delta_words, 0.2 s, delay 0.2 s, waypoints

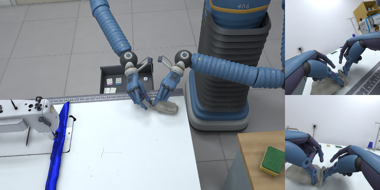R -31 1013 788, 50 67 -55, -34 -43 -84, 28, tips 17 12 145, 15 76 142, 6 34 81, -9 31 70. L 6 1008 797, -51 76 -40, 14 53 84, 26, tips 15 -12 144, 15 -72 142, 6 -35 81, -9 -32 70. Camera 1148, -4 77 64, 100 5 0

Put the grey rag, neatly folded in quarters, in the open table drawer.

R right 1 down 4 tipnear 1 open 15t492482495m500500499r500500501 L down 4 near 1 tipaway 0 open 4t496506499m500500501r500500500
